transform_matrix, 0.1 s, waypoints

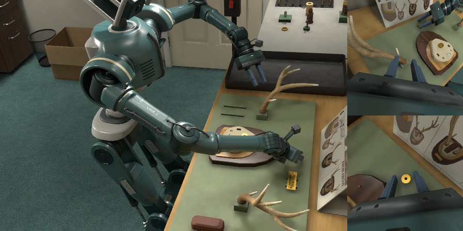R 652 -41 37, 35 61 -71, 87 -50 0, 44. L 482 225 169, 49 -49 -72, -70 -71 1, 33. Base. Camera 682 -1246 1118, -30 75 -60, 95 30 -10
right matrix: 0.351 0.867 0.354 0.652 0.617 -0.498 0.609 -0.041 0.704 0.005 -0.710 0.037; gripper: 0.044
left matrix: 0.515 -0.700 0.494 0.482 -0.500 -0.714 -0.490 0.225 0.696 0.005 -0.718 0.169; gripper: 0.033
base: 0.000 0.000 0.000

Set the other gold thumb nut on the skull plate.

right matrix: 0.351 0.867 0.354 0.653 0.613 -0.498 0.613 -0.041 0.708 0.001 -0.706 0.031
left matrix: 0.515 -0.700 0.495 0.482 -0.501 -0.714 -0.490 0.224 0.696 0.004 -0.718 0.169
